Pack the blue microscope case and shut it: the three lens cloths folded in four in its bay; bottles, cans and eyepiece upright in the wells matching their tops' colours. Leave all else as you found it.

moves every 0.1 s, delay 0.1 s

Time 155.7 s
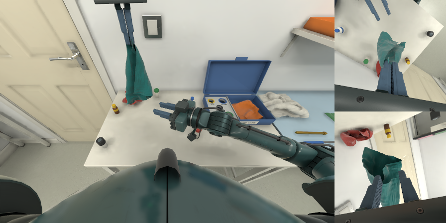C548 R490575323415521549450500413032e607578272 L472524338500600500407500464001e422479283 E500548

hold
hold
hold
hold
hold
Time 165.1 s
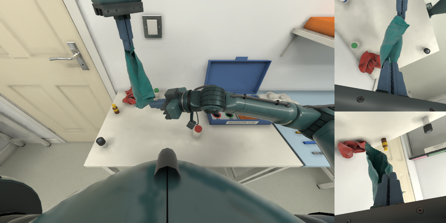C548 R487571323422550537457500410002e604555291 L469530342500600500443500418001e420481285 E500548

R518494491495500488500 L493509497500483499500
R518493493494499488500 L493509496500483500500
R518492494494498489500 L493510495500482500500e490502497
R518492496495496489500 L493511494500482500500e487505499
R517491497496494488500 L493512492500483500500
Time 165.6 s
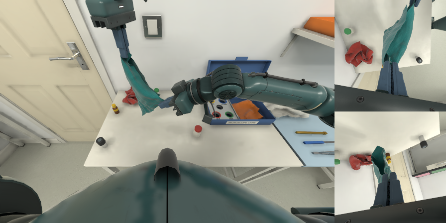C548 R496567320432567530460500408002e607542291 L465535340500600500469500405001e415483284 E500548

R516490499496494488500 L494512490500483500500
R516490500496493489500 L495512489500483500500e488503495
R515490501496492489500 L496512488500485500500e487506498
R513490502497491490500 L496512488500489500500e488505497
R512490503497490490500 L497511488500492500500
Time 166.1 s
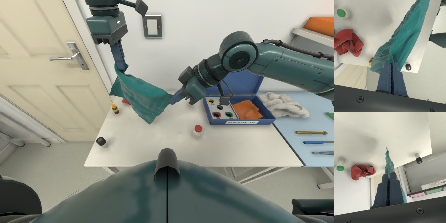C548 R505562320444582516473500404002e606534292 L463542334500600500496500400001e408485282 E500548

R511490503498490490500 L498511488
R509490503499491491500 L499511488
R507491504499491491500 L500510488
R506493504499492492500 L500509489
R506494504500493493500 L500508490
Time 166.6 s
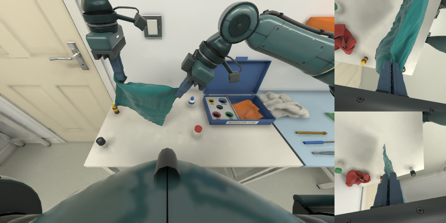C548 R510556322458591504491500400002e601528296 L462548327500600500500500400001e405485280 E500548

R505494504500493493500 L501508490
R504494504500493494500 L502507491
R502495503500495495500 L501505493
R501497501500497498500 L501503497
R501499500 L500501499
